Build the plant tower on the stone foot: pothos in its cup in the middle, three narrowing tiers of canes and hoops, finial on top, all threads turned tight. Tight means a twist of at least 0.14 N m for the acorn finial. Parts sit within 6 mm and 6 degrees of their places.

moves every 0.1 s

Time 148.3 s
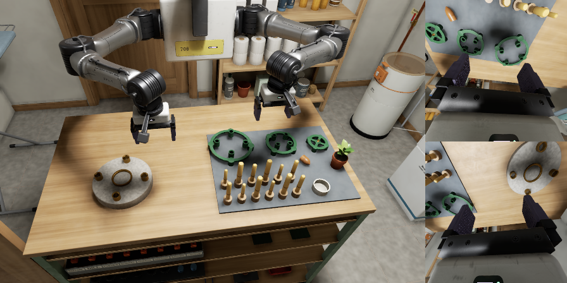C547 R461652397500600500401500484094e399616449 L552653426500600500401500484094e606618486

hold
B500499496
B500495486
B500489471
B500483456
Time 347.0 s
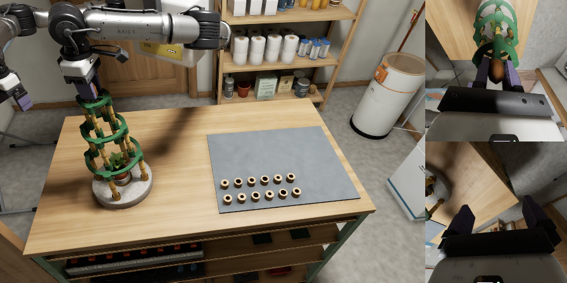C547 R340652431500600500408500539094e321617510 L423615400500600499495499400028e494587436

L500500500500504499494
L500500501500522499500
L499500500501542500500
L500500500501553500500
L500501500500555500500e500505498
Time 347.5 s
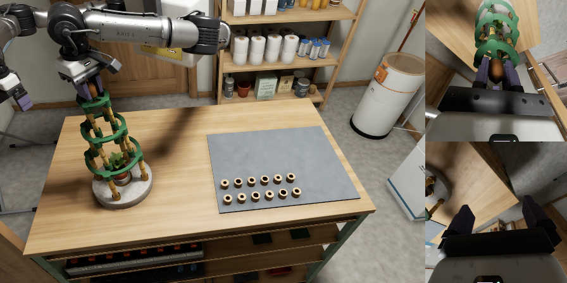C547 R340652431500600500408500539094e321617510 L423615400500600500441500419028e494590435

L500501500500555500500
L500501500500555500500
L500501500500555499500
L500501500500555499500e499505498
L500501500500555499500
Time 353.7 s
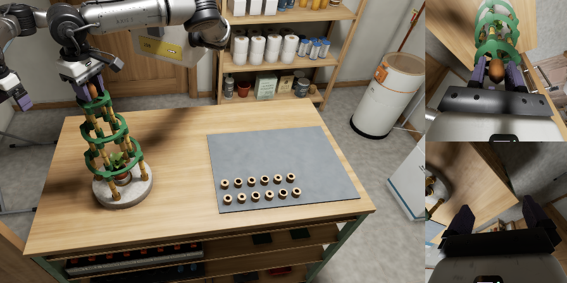C547 R340652431500600500408500539094e321617510 L423615400500600499465499406038e492576444

L500500500500457500500
L500500500500478500500
L500500500500494500500
hold
L500500500500501500494
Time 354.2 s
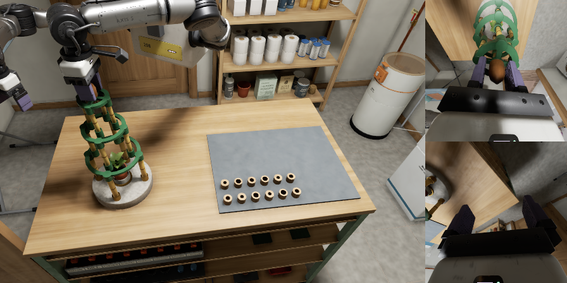C547 R340652431500600500408500539094e321617510 L423615400500600500494500400038e492575445

hold
L500500500500500500500
hold
L500500500500500500494
L500500500500500500494
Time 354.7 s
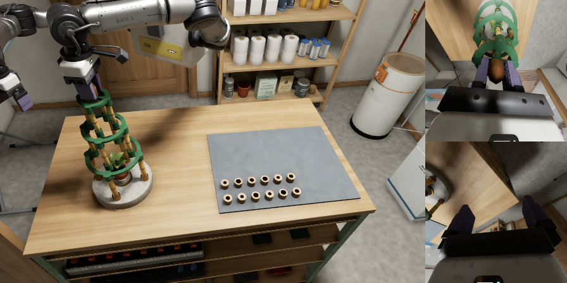C547 R340652431500600500408500539094e321617510 L423615400500600500494500400029e492575445

L500500500500500500494
hold
L500500500500512500494
L500500500500533500500
L500501500500548500500e503507494
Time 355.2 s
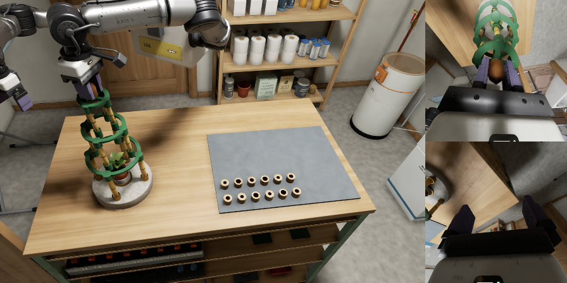C547 R340652431500600500408500539094e321617510 L423615400500600500465500406028e492576444

L500501500500554500500
L500501500500555500500
L500501500500555499500e502510493
L500501500500555499500
L500501500501555500500e501508495
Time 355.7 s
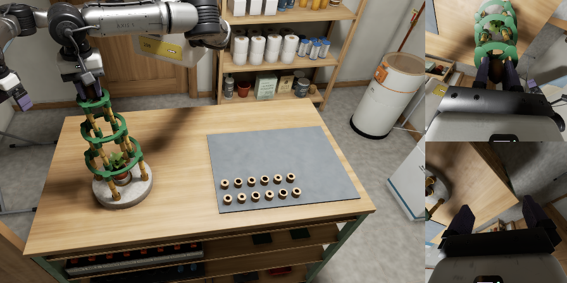C547 R340652431500600500408500539094e321617510 L423615400500600499403500476028e493581440

L500501500501555500500
L500501500500555500500
L500501500500555500500e501508495
L500501500500555499500
L500501500500555499500
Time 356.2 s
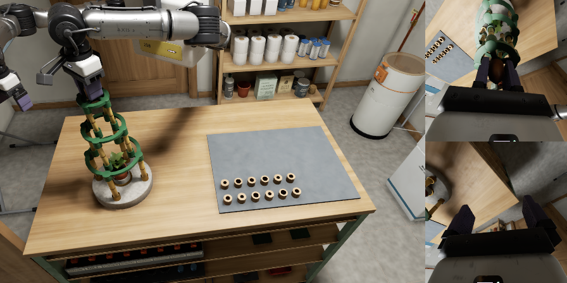C547 R340652431500600500408500539094e321617510 L423615400500600500426500567028e494585438

L500501500500555500500e500507496
L500501500500555500500
L500501501500555500500
L500501501500555500500e500507496
L500501500500555499500
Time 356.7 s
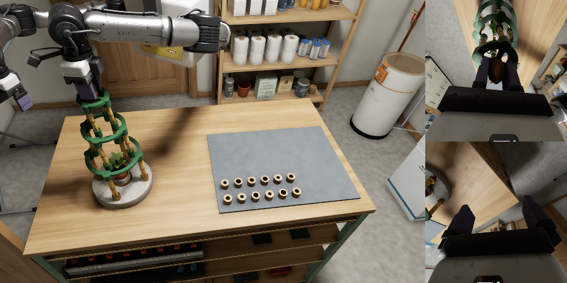C547 R340652431500600500408500539094e321617510 L423615400500600500514500599028e494589436

L500501500500555499500e499505497
L500501500500555500500
L500501500500555500500
L500501500500555500500e499506498
L500501500500555500500
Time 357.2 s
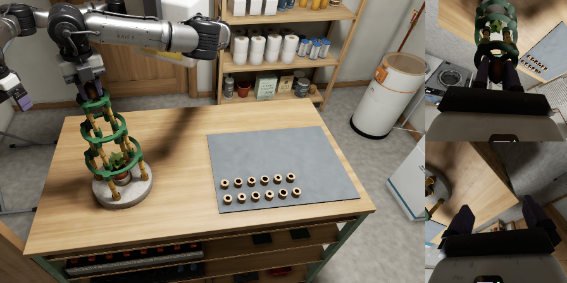C547 R340652431500600500408500539094e321617510 L423615400500600500590500544028e494592434

L500501500500556500500
L500501500500555500500e498504497
L500501500500555500500e500499500
L500501500500555500500e501495502
L500501500500555500500
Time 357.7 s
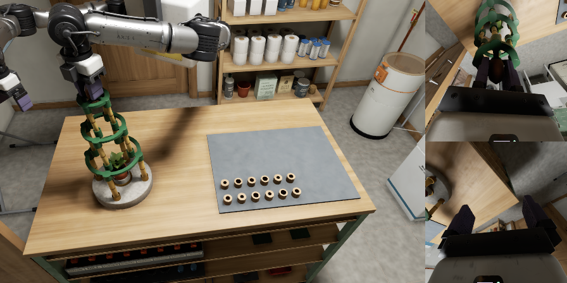C547 R340652431500600500408500539094e321617510 L423615400500600500586500450028e494593434

L500501500500544500500
L500501500500523500500
L500501500
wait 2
L500501500500500500510
L500501500500500500509
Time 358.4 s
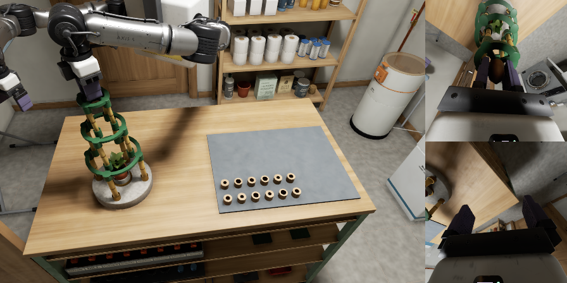C547 R340652431500600500408500539094e321617510 L423615400500600499567500426028e494594433

hold
hold
hold
hold
L500499500500488500500e499495501
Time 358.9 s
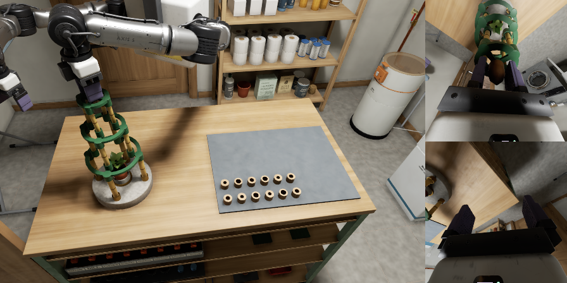C547 R340652431500600500408500539094e321617510 L423615400500600500567500426038e494595433

L500500500500467500500
L500500500500451500500e501493503
L500500500500445500500
L500499500500445500500
L500500500500445500500e501493503
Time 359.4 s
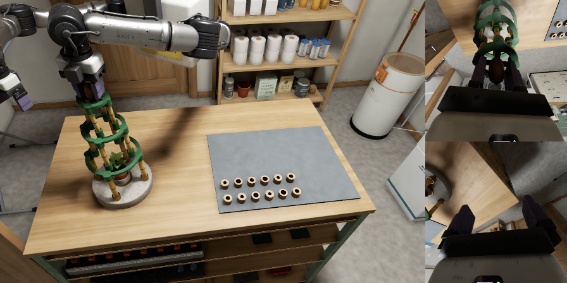C547 R340652431500600500408500539094e321617510 L423615400500600500600500495037e494592434

L500500500500445500500
L500500501500445500500e501491504
L500500500500445500500
L500500500500445500500
L500500500500445500500e500493504
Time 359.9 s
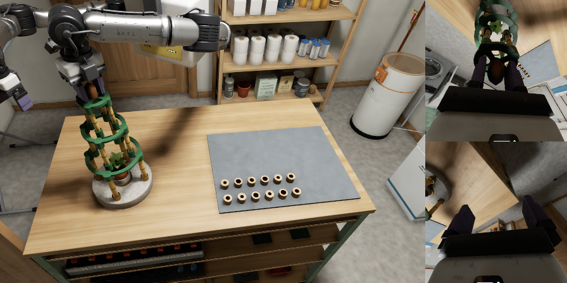C547 R340652431500600500408500539094e321617510 L423615400500600500560500580037e494588436

L500500500499445500500
L500499500499445500500e500491505
L500500500500445500500
L500499500500445501500e499491505
L500501500500445500500
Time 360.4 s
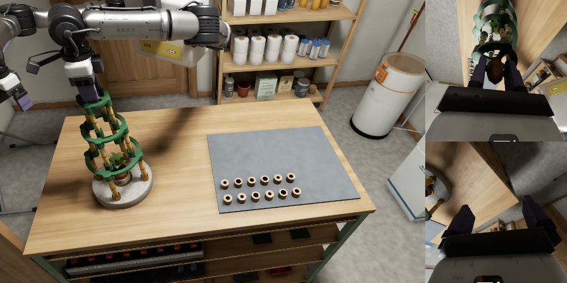C547 R340652431500600500408500539094e321617510 L423615400500600500467500594037e494584438

L500500500500445500500e499490506
L500500500500445500500
L500499500500445500500
L500500500500445500500e498491506
L500500500500445500500
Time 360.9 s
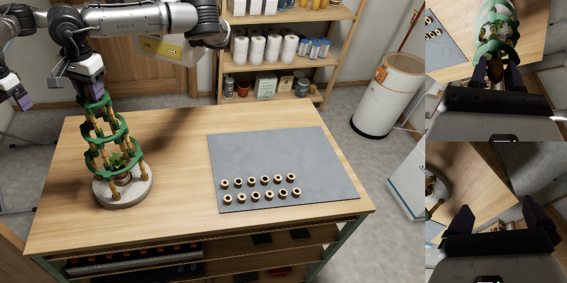C547 R340652431500600500408500539094e321617510 L423615400501600500403500525037e493580441

L500500500499445500500e498489508
L500500500499445500500
L500500500500445501500
L500500500500445501500
L500500500500445500500
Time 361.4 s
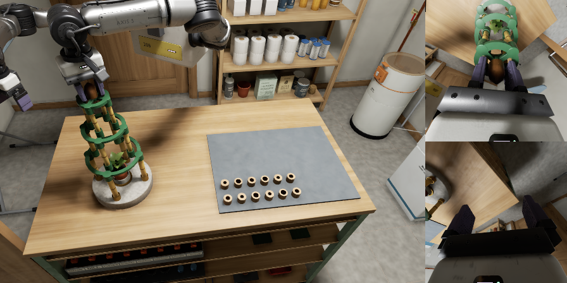C547 R340652431500600500408500539094e321617510 L423615400500600500425500434037e492576444

L500500500500445500500e500501500
L500500500500445500500
L500500500500456500500
L500499500500477500500
L500500500
